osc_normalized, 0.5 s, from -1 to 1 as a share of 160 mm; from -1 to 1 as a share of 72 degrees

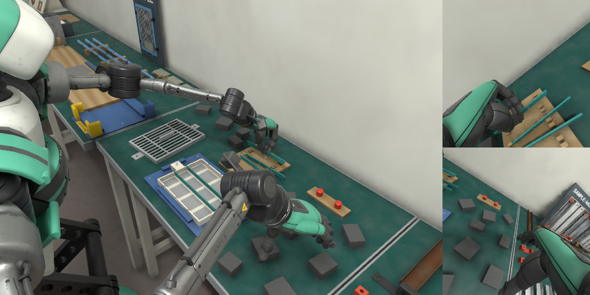R 497 -316 142, 0 0 -100, 100 1 0, 96, tips 15 -12 123, 21 106 124, 4 106 125, -13 107 122, -28 104 102. L 675 79 50, 7 0 -100, -98 -20 -6, 0, tips 15 -38 124, 23 -54 125, 6 -52 126, -10 -40 62, -21 -39 56. Base. Camera 215 -658 670, 32 75 -58, 92 -40 -2

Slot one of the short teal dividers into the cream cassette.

[0.000, 0.000, 0.000, 0.000, 0.000, 0.000, -1.00, 0.000, 0.000, 0.000, 0.000, 0.000, 0.000, 0.000, 0.000, 0.000, 0.000, 0.000, 0.000, 0.000, 0.000, 0.000, -0.569, -0.105, 0.127, 0.002, -0.003, -0.465, 1.00, 0.000, 0.000, 0.000, 0.000, 0.000, 0.000, 0.000, 0.000, 0.000, 0.001, -0.006, -0.012, -0.002, -0.004, -0.013, 0.000, 0.000, 0.000]
